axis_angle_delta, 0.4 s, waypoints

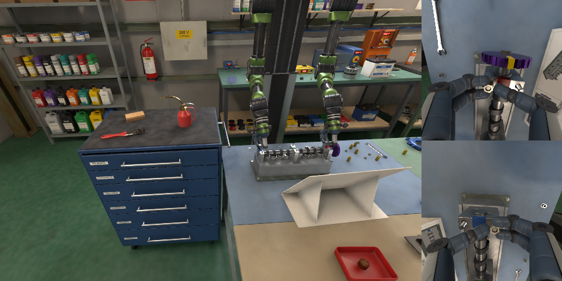R 493 -268 155, 0 0 -100, -99 -15 0, 4, tips 0 -11 128, 12 9 129, -12 12 130. L 492 103 155, -1 0 -100, 100 1 -1, 5, tips 0 12 128, 12 -12 130, -12 -10 130. Base. Camera 1371 -576 802, -83 4 -56, 6 100 -2

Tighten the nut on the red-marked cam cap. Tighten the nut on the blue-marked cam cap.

right position: -0.3 0.3 0.3; rotation: 0.00 0.00 1.00 50.2; gripper: 1.8; thumb: 0.0 -0.7 0.2; index: 0.0 0.8 0.3; middle: 0.0 0.4 0.1
left position: -0.2 0.2 0.1; rotation: 0.00 0.00 1.00 51.2; gripper: 1.8; thumb: 0.0 0.6 0.2; index: 0.0 -0.6 0.1; middle: 0.0 -0.9 0.1
base: 0.0 0.0 0.0
